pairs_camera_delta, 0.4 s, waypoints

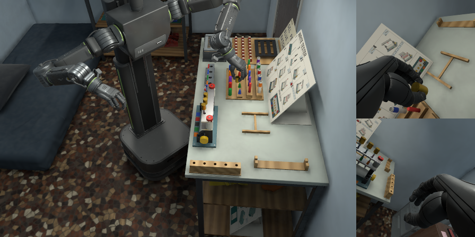R -236 -50 1313, 37 74 56, 81 3 -58, 21, tips 13 22 105, 20 56 105, 6 57 105, -8 34 55, -18 32 50. L 278 -191 1519, 7 69 72, -90 -27 35, 13, tips 12 -27 105, 20 -53 106, 5 -53 106, -8 -35 48, -18 -35 44. Base. Camera 1190, -7 -69 -72

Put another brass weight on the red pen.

R: position x=-1 y=+1 z=+0 grip=+1 thumb thumb_x=+0 thumb_y=+0 thumb_z=+0 index index_x=+0 index_y=+0 index_z=+0 middle middle_x=+0 middle_y=+1 middle_z=+0 ring ring_x=+0 ring_y=+0 ring_z=+0 little little_x=-1 little_y=+0 little_z=-1 | L: position x=-153 y=+22 z=-94 rotation rx=+0.4 ry=+0.3 rz=+0.9 grip=-13 thumb thumb_x=+0 thumb_y=-9 thumb_z=-2 index index_x=-1 index_y=+3 index_z=-1 middle middle_x=+0 middle_y=+4 middle_z=-2 ring ring_x=+0 ring_y=+0 ring_z=+0 little little_x=+0 little_y=+0 little_z=+0 | base forward=+0 left=+0 turn_left=+0.0
